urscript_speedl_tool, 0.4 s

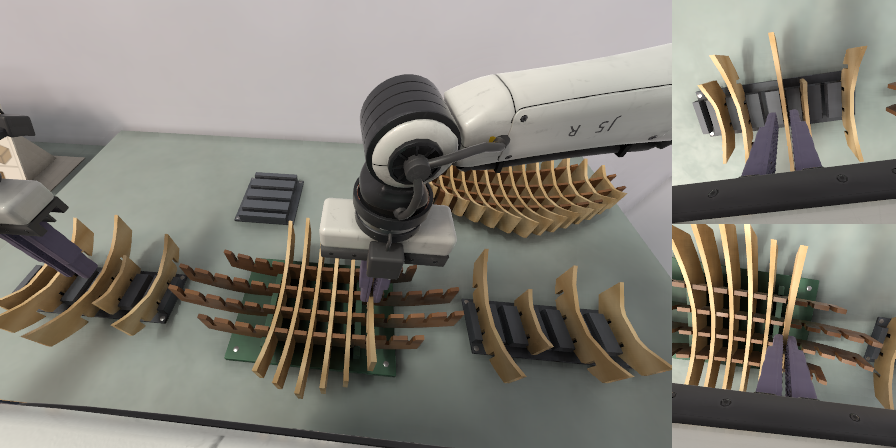R 51 374 176, 0 100 0, 100 0 -9, 5. L -400 378 218, 0 100 0, 100 0 -9, 17. Base. Camera 469, 0 78 63, 100 0 0

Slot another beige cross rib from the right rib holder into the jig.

speedl(in_tool([0.000, -0.001, 0.055, 0.00, 0.00, 0.00]), a=5) # right
rq_move(255) # right
speedl(in_tool([0.000, 0.003, 0.038, 0.00, -0.01, 0.02]), a=5) # left
rq_move(221) # left
set_base([0.000, 0.000, 0.000])
